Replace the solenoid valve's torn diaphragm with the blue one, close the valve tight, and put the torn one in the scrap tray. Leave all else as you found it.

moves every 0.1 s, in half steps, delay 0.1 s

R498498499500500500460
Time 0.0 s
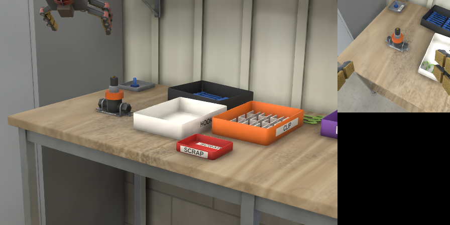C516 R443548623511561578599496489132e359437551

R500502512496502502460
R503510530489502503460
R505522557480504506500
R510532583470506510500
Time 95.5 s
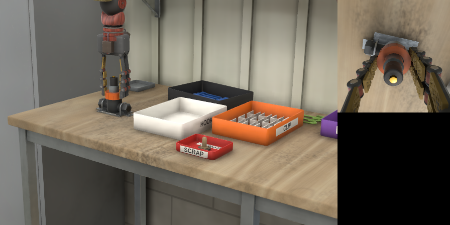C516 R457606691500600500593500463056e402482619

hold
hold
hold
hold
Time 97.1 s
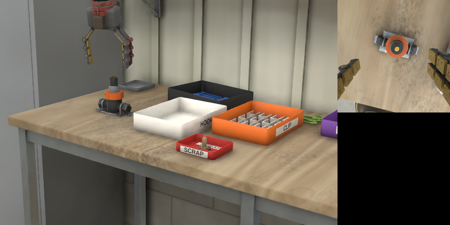C516 R453582686507597522595500469121e392462603

R479466473536488491500
R477466472536488491500e471468440
R477466472536490491500e475474445
R477466472535490493500
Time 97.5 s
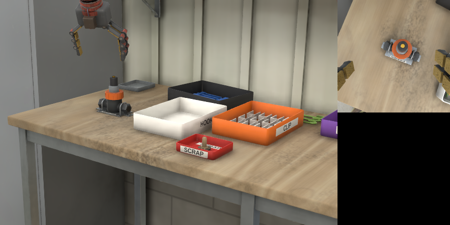C516 R449575681511588546597500477132e384453589

R477466472536488494500
R478466475534488495500
R482470480529490494500
R490480489518494497500
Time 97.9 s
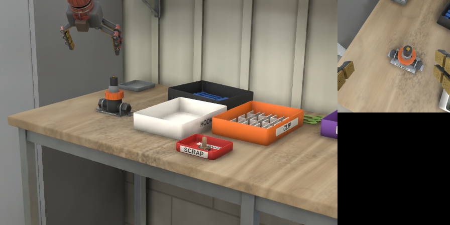C516 R445569675510575566599500484132e377452576

R495492497
hold
hold
hold
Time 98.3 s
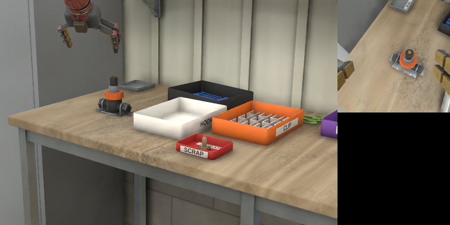C516 R444568675510571570599500486132e376454573

hold
hold
hold
hold
hold
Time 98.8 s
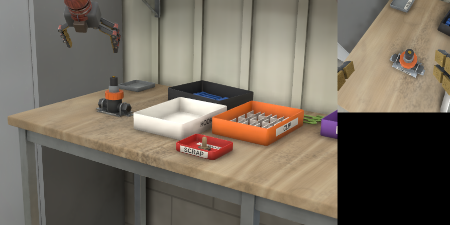C516 R444568674510571570599500486132e375453573

hold
hold
hold
hold
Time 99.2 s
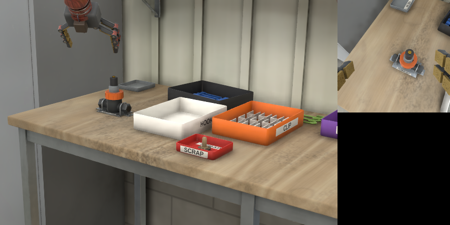C516 R444568674510571570599500486132e375453573

hold
hold
hold
hold
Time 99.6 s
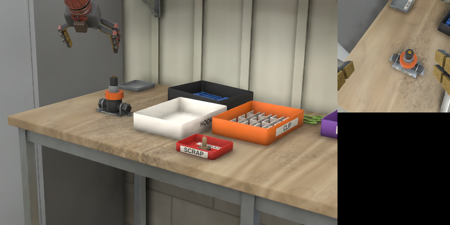C516 R444568674510571570599500486132e375453573

done
